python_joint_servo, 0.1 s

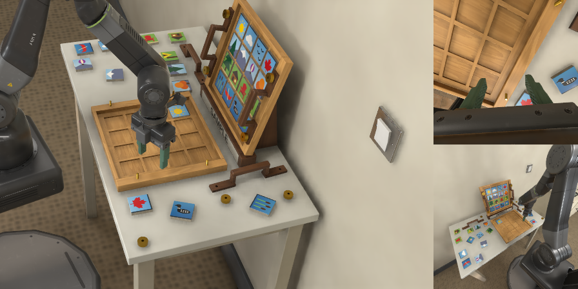R joints 26 33 108 1 39 -45, 377 -223 894, 1 1 -100, 31 -95 0, 66. Torso joints 455. Base. Camera -175 -1270 2019, 43 60 -67, 85 -52 8
arm.servo_j([0.448, 0.570, 1.879, 0.013, 0.689, -0.778])
arm.gripper.move(0.066)
torso.move(0.455)
base.move(0.000, 0.000, 0.000)

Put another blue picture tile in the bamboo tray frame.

arm.servo_j([0.576, 0.567, 1.886, 0.008, 0.693, -0.684])
